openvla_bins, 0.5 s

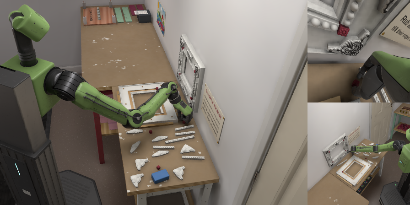R 172 100 1680, -3 77 64, 87 33 -36, 13, tips 15 28 124, 15 67 126, 7 44 74, -10 41 66. Base. Camera 1171, 3 -77 -64

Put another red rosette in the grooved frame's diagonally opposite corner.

128 130 129 128 128 128 0 128 134 128 129 119 128 128 128 128 128 128 128 128 128 128
